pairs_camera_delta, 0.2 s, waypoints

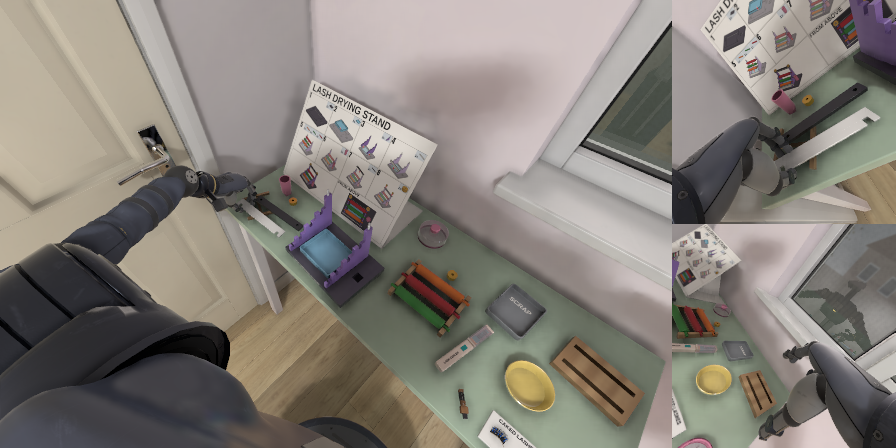R 454 279 383, 8 32 94, 21 -93 30, 96, tips 15 -12 123, 24 105 125, 7 107 126, -10 40 65, -21 39 60. L -264 -57 906, 5 52 85, -63 67 -38, 22, tips 15 -28 124, 24 -65 126, 6 -65 125, -10 -41 58, -21 -40 52. Base. Head 33 51. Camera 702, 0 -62 -78

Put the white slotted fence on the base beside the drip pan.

R: position x=+0 y=+0 z=+0 index index_x=+0 index_y=+1 index_z=+0 middle middle_x=+0 middle_y=+0 middle_z=+0 ring ring_x=+0 ring_y=+0 ring_z=+0 little little_x=+1 little_y=+0 little_z=+0 | L: position x=+0 y=-9 z=-11 rotation rx=-0.1 ry=+0.0 rz=+0.0 grip=-15 thumb thumb_x=+1 thumb_y=-10 thumb_z=-3 index index_x=-1 index_y=+6 index_z=-2 middle middle_x=+0 middle_y=+4 middle_z=-1 ring ring_x=-1 ring_y=-1 ring_z=-1 little little_x=+0 little_y=+0 little_z=+0 | base forward=+0 left=+0 turn_left=+0.0 | head pan=-0.2 tilt=+0.0
